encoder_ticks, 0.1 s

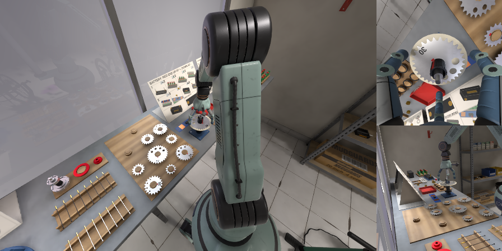R joints 45 20 109 8 46 -62, 314 -320 128, 0 0 -100, 98 21 0, 132, tips 0 -75 147, 64 37 147, -64 37 147. Torso joints 280. Base. Camera 22 149 673, 42 -52 -74, -77 -63 0
2559,2270,3291,2134,2574,1340,132,0,-75,147,64,37,147,-64,37,147,280,0,0,2048

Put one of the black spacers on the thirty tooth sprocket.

2564,2234,3266,2128,2636,1345,133,0,-75,147,64,37,147,-64,38,147,280,0,0,2048
